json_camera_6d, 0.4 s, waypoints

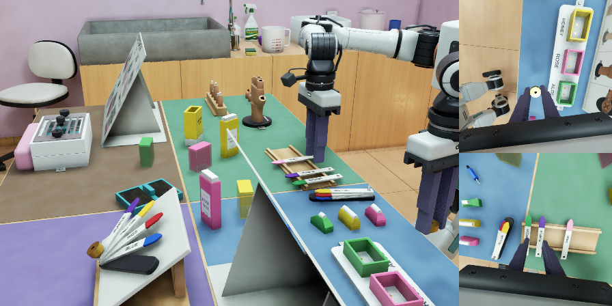R 208 2 1127, 1 92 39, -27 -37 89, 34. L 346 120 795, 1 92 40, -89 18 -41, 25. Base. Camera 1342, -1 -92 -40
{"right": {"position": [0.208, 0.002, 1.127], "rotation": [-0.962, 0.117, -0.248, -0.274, -0.372, 0.887], "gripper": 0.034}, "left": {"position": [0.346, 0.120, 0.795], "rotation": [0.447, 0.354, -0.821, -0.894, 0.184, -0.408], "gripper": 0.025}, "base": [0.000, 0.000, 0.000]}

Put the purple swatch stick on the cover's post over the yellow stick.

{"right": {"position": [0.201, 0.028, 1.152], "rotation": [-0.952, 0.132, -0.277, -0.307, -0.375, 0.875], "gripper": 0.034}, "left": {"position": [0.346, 0.120, 0.795], "rotation": [0.447, 0.354, -0.822, -0.894, 0.184, -0.408], "gripper": 0.000}, "base": [0.000, 0.000, 0.000]}
